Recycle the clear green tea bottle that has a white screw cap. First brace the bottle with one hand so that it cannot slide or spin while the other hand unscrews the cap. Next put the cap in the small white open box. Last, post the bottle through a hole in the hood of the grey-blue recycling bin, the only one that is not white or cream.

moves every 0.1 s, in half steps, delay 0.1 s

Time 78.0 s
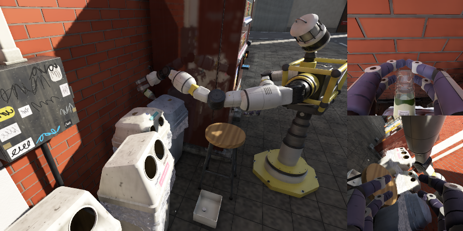C529 R647669596418504442470412537085t530444735i529555735m471555735r471445735e756656755 L419641657421547538544500590000t530511732i529490732m471462734r471538734e572633551

Lt500497499i500506498m500511498r500489498
Lt500503501i500497501m500502500r500498500
L497498503501500502500t500503501
L490492506504500507500
L481488511506500513500t500496498i500506498m500510497r500490497
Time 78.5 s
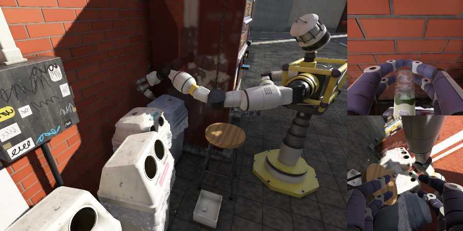C529 R647669596418504442470412537085t530444735i529555735m471555735r471445735e756656755 L418641658420546539544500590000t530513733i529488733m471461735r471539734e572633551

L475492514510500521500t500489495i500515493m500520494r500480494
L472498513514500525500t500486494i500520491m500525492r500475492
L472510510515500530500t500492497i500513495m500518495r500482495
L479520510515500530500t500498500i500504499m500509498r500491498
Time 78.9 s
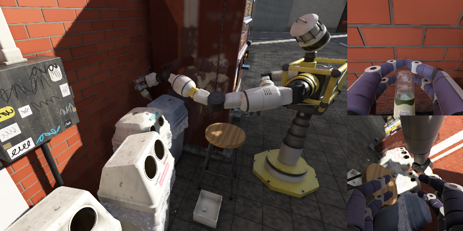C529 R647669596418504442470412537085t530444735i529555735m471555735r471445735e756656755 L412638661414531542544500590000t530511732i529491732m471462734r471538734e573637552

L487532506513500528500t500503501i500497501m500502500r500498500e510558494
L493546504508500519500t500503501i500497501
L497554500504500507500t500502500
L500560500496500495500t500496498i500506497m500510497r500490497
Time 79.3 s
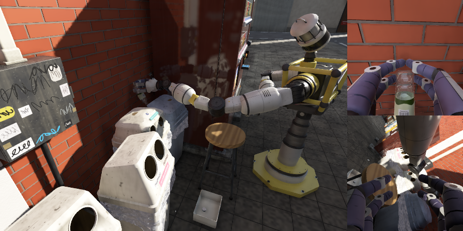C529 R647669596418504442470412537085t530444735i529555735m471555735r471445735e756656755 L409645662411514544544500590000t530514733i529488733m471461735r471539735e575647552

L502564499491498484500t500489495i500515493m500520494r500480494
L506560498489498478500t500486494i500520491m500525492r500475492
L512556498488500473500t500491497i500512495m500518495r500482495e492466506
L515552493485500470500t500498500i500503499m500509498r500491498
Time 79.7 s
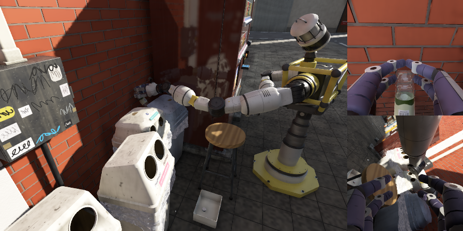C529 R647669596418504442470412537085t530444735i529555735m471555735r471445735e756656755 L410660662413527542543500590000t529511732i529491732m471462734r471538734e575648553

L518542490487500472500t500503501i500496502m500502500r500498500
L521538490487502472500
L521532490488502473500t500502500
L523528491488500473500t500496498i500506497m500510497r500490497
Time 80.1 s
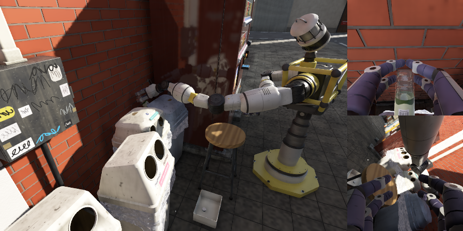C529 R647669596418504442470412537085t530444735i529555735m471555735r471445735e756656755 L414670660420547539544500590000t529514733i529488733m471461735r471539735e574643555

L522524489488500476500t500489495i500516492m500520494r500480494
L521522490489500478500t500486494i500521490m500525492r500475492
L519520489489498478500t500491497i500513495m500518495r500482495
L518514490490498479500t500498500i500504499m500509498r500491498
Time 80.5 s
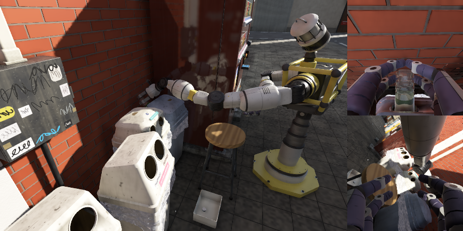C529 R647669596418504442470412537085t530444735i529555735m471555735r471445735e756656755 L420677657429562534544500590000t529511732i529491732m471462734r471538734e574639558

L516512491492500481500t500503502i500497502m500502500r500498500
L513510491493500485500t500503501i500497501
L513510494494500487500m500503499
L512506498495498491500t500496498i500506497m500510497r500490497
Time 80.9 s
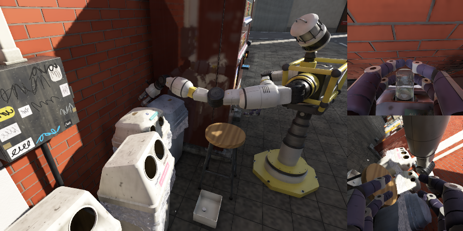C529 R647669596418504442470412537085t530444735i529555735m471555735r471445735e756656755 L424680655438572531544500590000t530514733i529488733m471461735r471539735e574634564

L506502498496498495500t500489495i500516493m500520494r500480494
Lt500486493i500520490m500525492r500475492
Lt500491496i500512494m500519495r500482495
L500500500t500498499i500503499m500509498r500491498
